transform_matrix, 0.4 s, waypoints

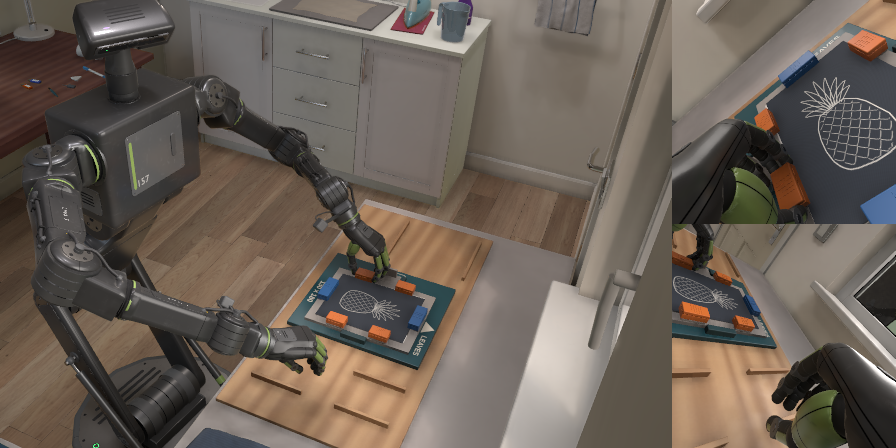R 573 -112 113, 17 25 -95, 53 79 30, 12, tips 15 33 124, 21 60 125, 4 60 125, -12 61 122, -28 62 109. L 490 275 49, 3 -1 -100, -99 -12 -3, 38, tips 16 -20 124, 22 -73 125, 4 -73 125, -13 -66 122, -28 -88 110. Base. Camera 1125 -958 1181, -41 70 -58, 84 54 5
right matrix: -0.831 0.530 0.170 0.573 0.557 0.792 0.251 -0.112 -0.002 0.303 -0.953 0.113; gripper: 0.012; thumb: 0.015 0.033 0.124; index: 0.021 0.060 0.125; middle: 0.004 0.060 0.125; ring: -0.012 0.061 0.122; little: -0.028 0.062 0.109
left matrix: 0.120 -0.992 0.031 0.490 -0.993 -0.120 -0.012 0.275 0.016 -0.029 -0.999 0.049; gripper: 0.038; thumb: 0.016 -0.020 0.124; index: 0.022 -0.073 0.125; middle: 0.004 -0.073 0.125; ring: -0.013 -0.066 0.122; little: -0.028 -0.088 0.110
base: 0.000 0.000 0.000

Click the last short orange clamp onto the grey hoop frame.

right matrix: -0.831 0.531 0.169 0.573 0.557 0.792 0.249 -0.112 -0.002 0.301 -0.954 0.113; thumb: 0.014 0.033 0.124; middle: 0.004 0.061 0.125; ring: -0.012 0.060 0.122; little: -0.028 0.063 0.109
left matrix: 0.120 -0.993 0.007 0.482 -0.993 -0.120 -0.014 0.276 0.015 -0.006 -1.000 0.024; gripper: 0.023; thumb: 0.018 -0.051 0.115; index: 0.021 -0.054 0.120; middle: 0.004 -0.061 0.122; ring: -0.013 -0.067 0.122; little: -0.027 -0.089 0.110
